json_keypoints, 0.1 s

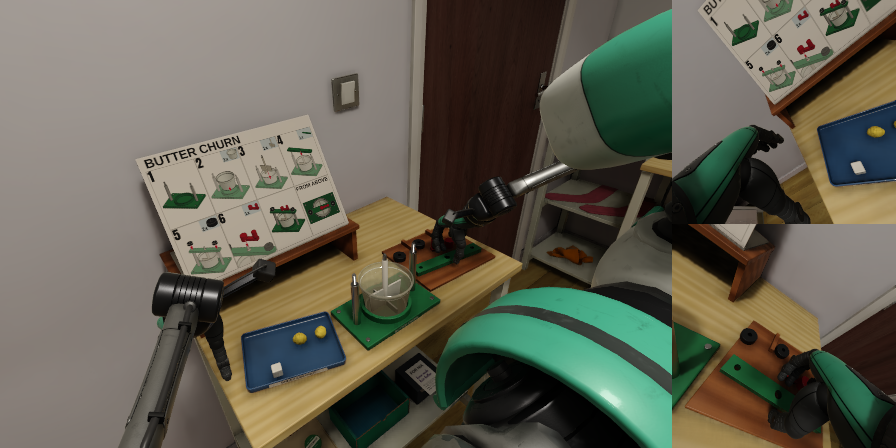R 482 -225 37, -1 2 -100, 98 -19 -1, 42, tips 15 18 124, 24 75 125, 6 75 126, -10 40 66, -21 39 60. L 491 357 125, 0 0 -100, -100 -1 0, 96, tips 15 12 123, 21 -106 124, 4 -106 125, -13 -107 122, -28 -104 102. Base. Camera 16 407 601, 71 -47 -52, -59 -80 -8
{"right": {"points": [483.0, -226.3, 157.4, 451.6, -218.7, 37.7, 512.5, -230.4, 37.1], "thumb": [14.7, 18.3, 124.4], "index": [23.9, 75.2, 125.2], "middle": [6.2, 75.5, 125.5], "ring": [-9.8, 40.1, 66.1], "little": [-21.4, 38.8, 59.7]}, "left": {"points": [491.0, 357.5, 245.3, 433.2, 357.0, 125.2, 549.2, 357.9, 125.4], "thumb": [15.1, 12.0, 123.1], "index": [21.1, -105.7, 124.2], "middle": [4.0, -106.2, 125.3], "ring": [-12.5, -106.9, 121.5], "little": [-28.1, -104.4, 102.2]}, "base": [0.0, 0.0, 0.000]}

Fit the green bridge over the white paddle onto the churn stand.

{"right": {"points": [483.4, -226.5, 156.9, 452.2, -218.7, 37.2, 512.8, -230.5, 36.6], "thumb": [14.8, 18.7, 124.5], "index": [23.8, 74.8, 125.1], "middle": [6.1, 75.5, 125.5], "ring": [-9.9, 40.7, 65.3], "little": [-21.2, 38.8, 59.7]}, "left": {"points": [491.1, 357.4, 244.9, 433.2, 356.9, 124.9, 549.2, 357.8, 125.0]}, "base": [0.0, -0.1, 0.000]}
